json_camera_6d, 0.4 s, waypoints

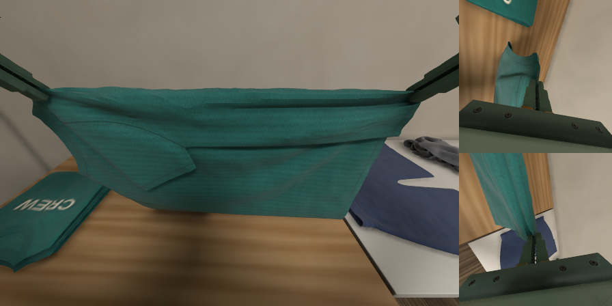R 316 -102 258, 0 28 96, -1 -96 28, 4. L -318 -102 257, 1 29 96, 0 -96 29, 4. Base. Head 0 34. Camera 474, 0 -83 -56
{"right": {"position": [0.316, -0.102, 0.258], "rotation": [-1.000, 0.011, -0.006, -0.012, -0.959, 0.282], "gripper": 0.004}, "left": {"position": [-0.318, -0.102, 0.257], "rotation": [-1.000, 0.002, 0.007, 0.000, -0.958, 0.286], "gripper": 0.004}, "base": [0.000, 0.000, 0.000], "head": [0.000, 0.599]}

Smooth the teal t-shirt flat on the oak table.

{"right": {"position": [0.315, -0.134, 0.228], "rotation": [-1.000, 0.008, -0.001, -0.008, -0.977, 0.213], "gripper": 0.005}, "left": {"position": [-0.318, -0.133, 0.226], "rotation": [-1.000, 0.002, 0.008, 0.000, -0.978, 0.210], "gripper": 0.000}, "base": [0.000, 0.000, 0.000], "head": [0.001, 0.600]}
